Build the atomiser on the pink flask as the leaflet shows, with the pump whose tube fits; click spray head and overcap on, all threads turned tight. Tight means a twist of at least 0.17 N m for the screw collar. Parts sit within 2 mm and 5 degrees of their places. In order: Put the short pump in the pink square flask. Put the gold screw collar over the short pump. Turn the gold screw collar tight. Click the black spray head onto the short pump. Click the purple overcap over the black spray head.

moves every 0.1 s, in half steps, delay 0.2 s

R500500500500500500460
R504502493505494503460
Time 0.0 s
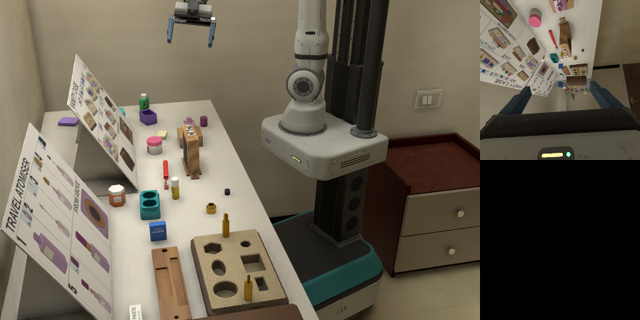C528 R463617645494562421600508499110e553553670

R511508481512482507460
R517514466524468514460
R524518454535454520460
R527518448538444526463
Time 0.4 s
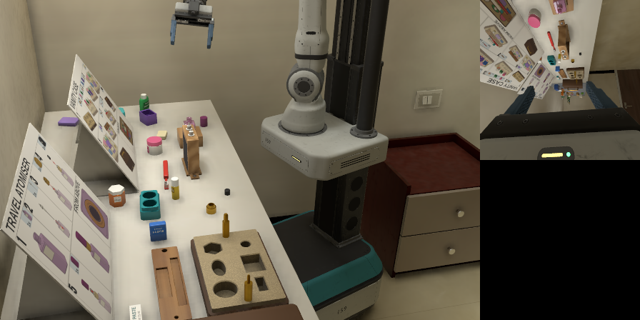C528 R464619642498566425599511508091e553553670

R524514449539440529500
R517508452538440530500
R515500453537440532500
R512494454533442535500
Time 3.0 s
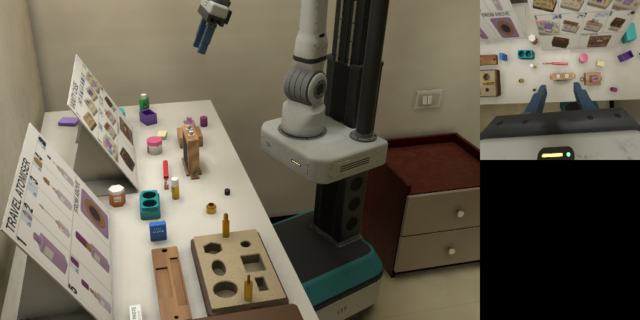C528 R473610599464593490473500596050e557558674

R500548500e500544500
R500544500e500544500
R500542500e500544500
R500544500e500544500
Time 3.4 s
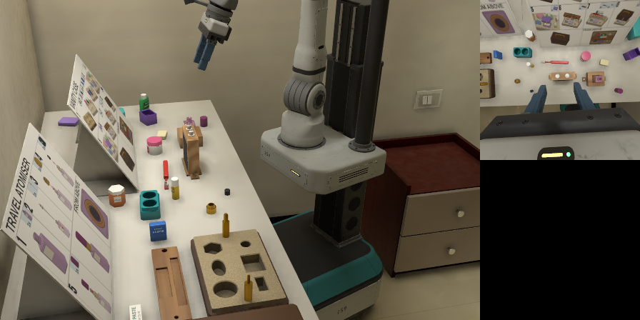C528 R473622599464593490473500596050e557569674

R500544500e500544500
R500544500e500544500
R500544500e500544500
R502542501e500544500
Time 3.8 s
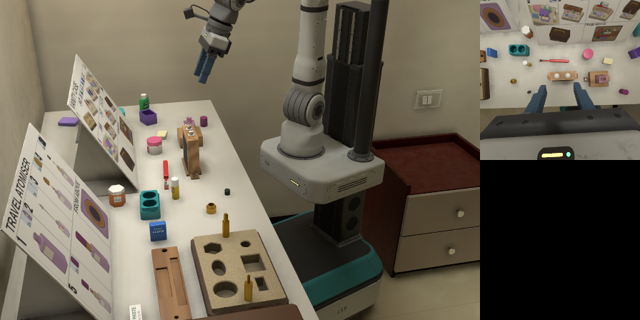C528 R473631599464593490473500596050e557578674

R502542501e500544500
R500542500e500544500
R500542500e498544499
R500542500e498544499
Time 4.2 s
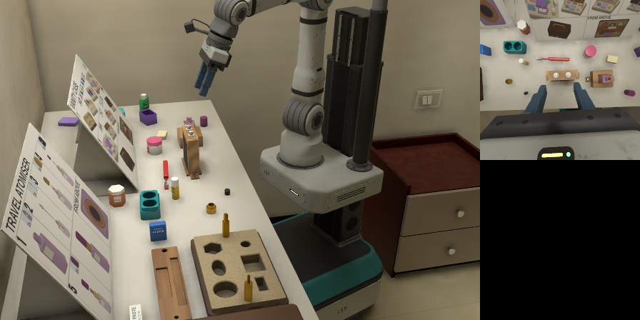C528 R473640599464593490473500596050e557587674

R500538500e498544499
R500528500e498542499
R500516500e498526499
hold
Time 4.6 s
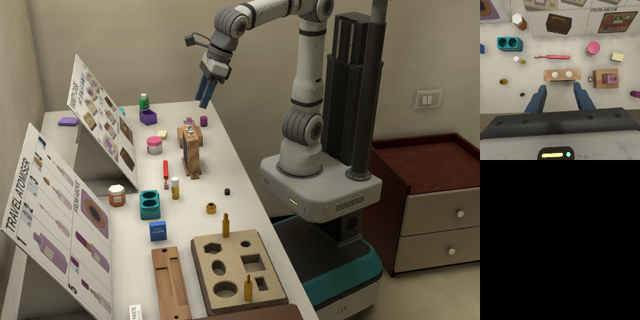C528 R473648599464593490473500596050e557596674

hold
R493514496500500500479
R484528488
R472538480
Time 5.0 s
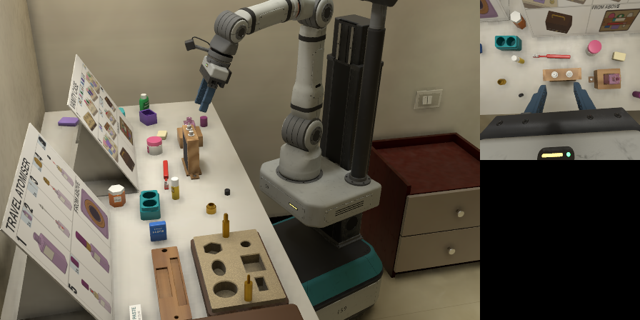C528 R473649599464593490473500596050e557598674

R468540475
R472542477
R478540483
R489536491
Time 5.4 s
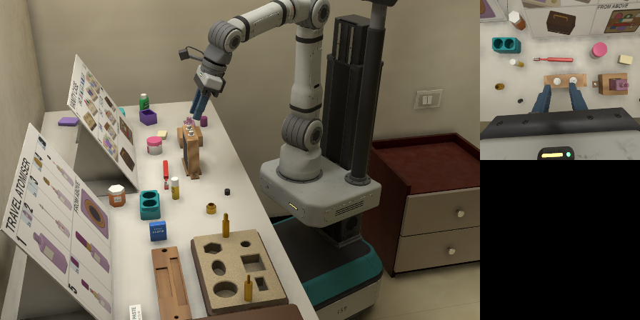C528 R468656595465593490473500596029e553597669

R497532498
R500526500500500500500
R500520500
hold
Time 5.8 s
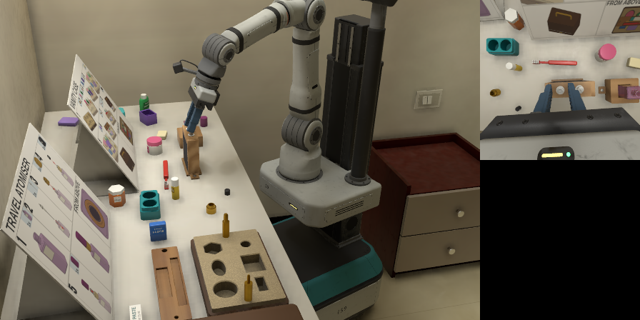C528 R465664593464593490473500596029e550598666

hold
R502500501
hold
R500500500500500500471
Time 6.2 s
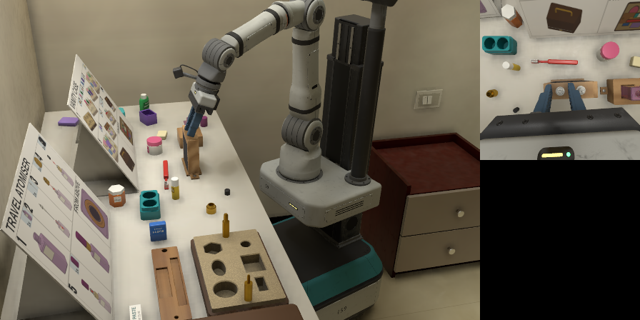C528 R466666593465593490473500596029e550598666

hold
hold
hold
hold
hold
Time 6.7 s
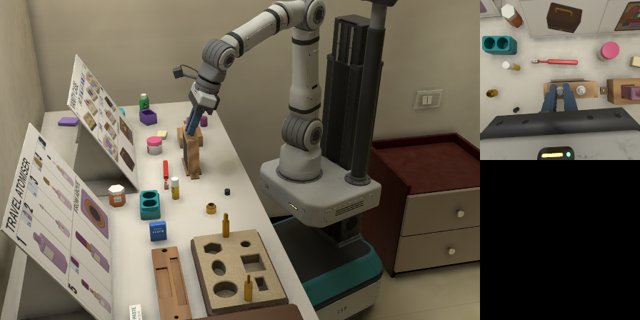C528 R465666593465593490473500596011e550598666

R500496500
R500480500
R502458501
R502434501
R503422504
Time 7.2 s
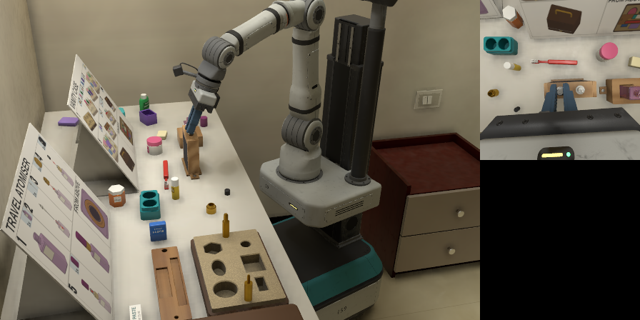C528 R465664593465593490473500596010e550598666

R508426518
R517440539
R528466568
R532492589
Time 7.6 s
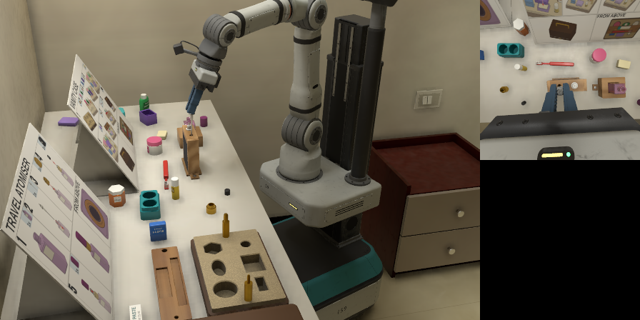C528 R467648597465593490473500596011e553597670

R526510601
R510514604
R486514602
R468514599
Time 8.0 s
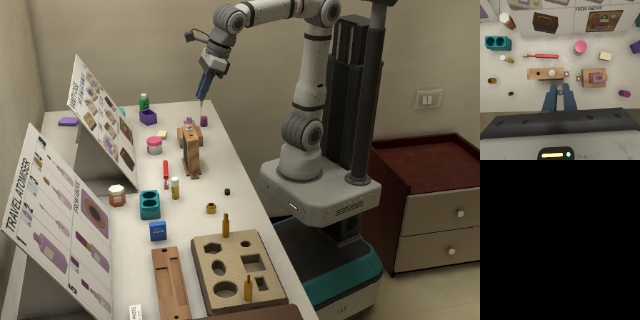C528 R472648616465593489473501596011e566599680

R451516592
R446516580
R454518557
R470520533
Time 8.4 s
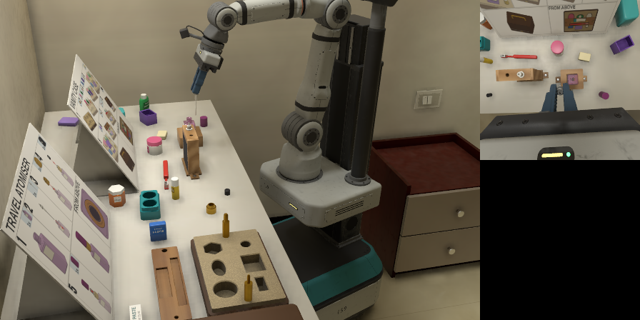C528 R465651633465593489473501596011e571599678

R486516513
R495512504502500501500
R500506500
hold
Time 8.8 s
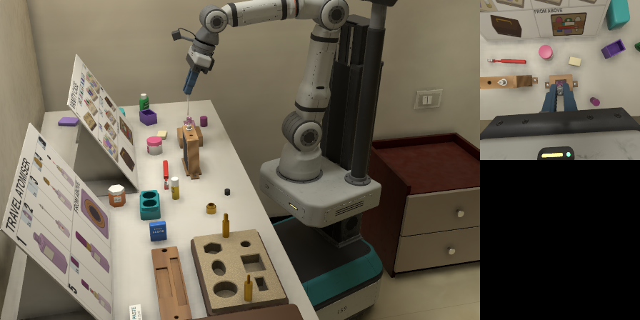C528 R460654640465593490473500596011e569599675

hold
hold
R499508497506500494500
R499520497509500489500
R499538497
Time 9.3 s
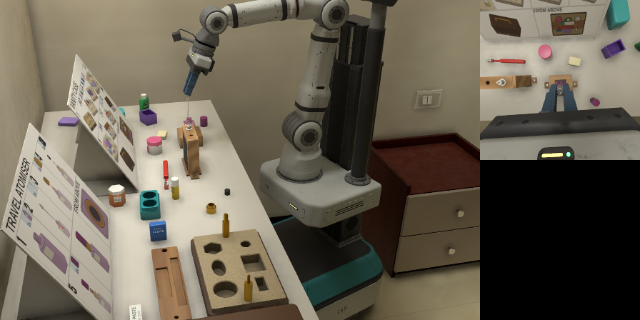C528 R460655640465593490473500596011e569599675

R500548500
R500548500
R500540500
R500528500
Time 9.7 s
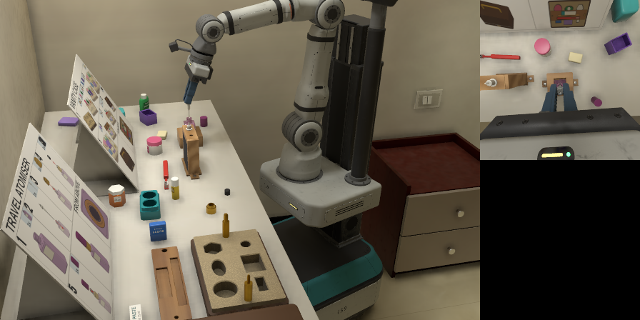C528 R460664639469595494473498596011e565598674

R500518500
R500510500
hold
hold
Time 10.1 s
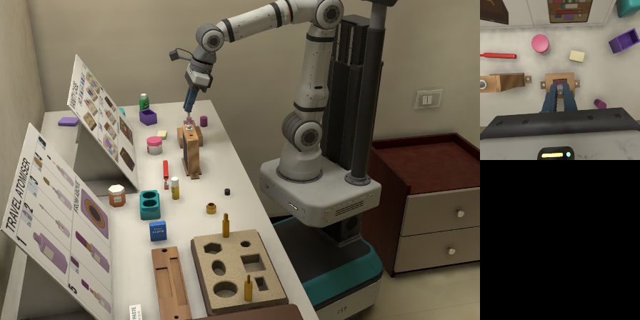C528 R460668639469595494473498596011e565598674

hold
R500506500
R498514499503500499500
R498520499
R498520499
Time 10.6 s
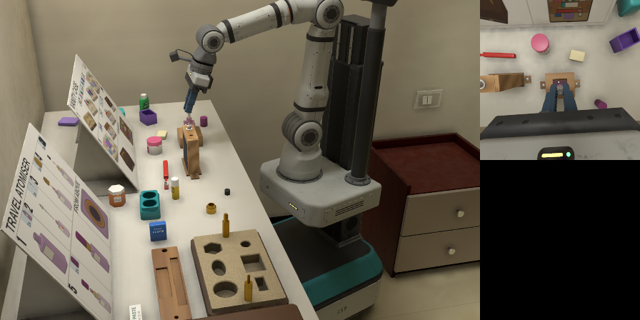C528 R460669639469595494473497596011e565598674

R500516500
R500512500
hold
R500502500
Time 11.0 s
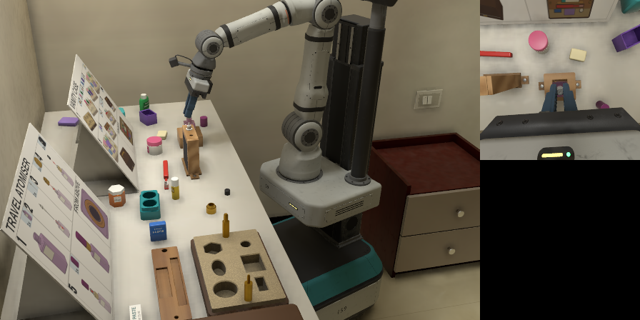C528 R459673639470595495473496596011e563598673

hold
hold
R500502500500500500531
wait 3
R500500500
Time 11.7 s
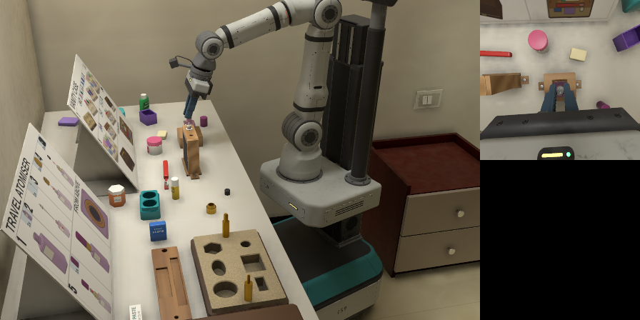C528 R460674639469595495473497596017e563598673

hold
hold
hold
R501488498
